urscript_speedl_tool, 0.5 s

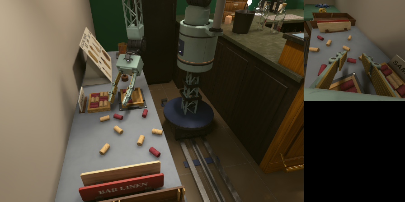R -170 534 768, -25 55 -80, -95 1 31, 60. Base. Camera 625, -1 58 81, 100 1 0

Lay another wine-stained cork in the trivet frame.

speedl(in_tool([0.001, -0.017, 0.061, -0.13, -0.01, 0.08]), a=5)
rq_move(168)
set_base([0.000, 0.000, 0.000])
